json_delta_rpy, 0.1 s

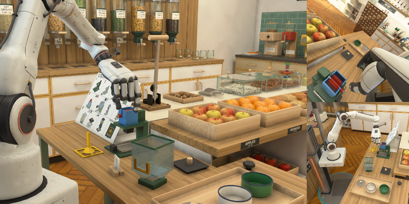R 616 98 211, 6 -6 -100, -8 -100 5, 45, tips 21 21 177, 21 112 179, 9 62 105, -14 56 92, -30 55 84. Base. Camera -333 -707 515, 79 57 -23, 58 -81 1

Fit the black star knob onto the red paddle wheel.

{"arm": {"position": {"x": 8.0, "y": -23.6, "z": 1.2}, "rotation": {"roll": -0.1, "pitch": 1.4, "yaw": 3.5}}}
